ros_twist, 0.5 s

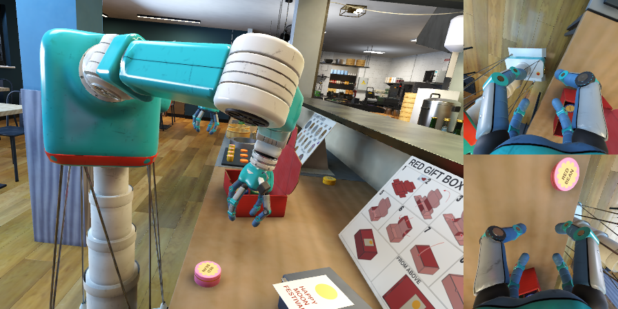R 324 -293 868, -21 6 -97, -49 86 16, 63, tips 0 -38 123, 38 0 123, 0 39 123, -38 0 123. L 328 260 967, -17 1 -99, 70 71 -11, 61, tips 0 38 123, 38 0 123, 0 -37 123, -37 0 123. Base. Camera 87 -877 1180, 30 92 -26, 95 -29 10

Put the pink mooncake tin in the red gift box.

right_twist: {linear: {x: -0.140, y: -0.163, z: -0.014}, angular: {x: 0.00, y: 0.00, z: -0.18}}
right_gripper: {position: 0.063}
right_thumb: {thumb_x: 0.000, thumb_y: 0.000, thumb_z: 0.000}
right_index: {index_x: 0.000, index_y: 0.000, index_z: 0.000}
right_middle: {middle_x: 0.000, middle_y: 0.000, middle_z: 0.000}
right_ring: {ring_x: 0.000, ring_y: 0.000, ring_z: 0.000}
left_twist: {linear: {x: -0.001, y: 0.000, z: 0.000}, angular: {x: 0.00, y: 0.00, z: 0.00}}
left_gripper: {position: 0.062}
left_thumb: {thumb_x: 0.000, thumb_y: 0.000, thumb_z: 0.000}
left_index: {index_x: 0.000, index_y: 0.000, index_z: 0.000}
left_middle: {middle_x: 0.000, middle_y: 0.000, middle_z: 0.000}
left_ring: {ring_x: 0.000, ring_y: 0.000, ring_z: 0.000}
cmd_vel: {linear: {x: 0.000, y: 0.000}, angular: {z: 0.000}}
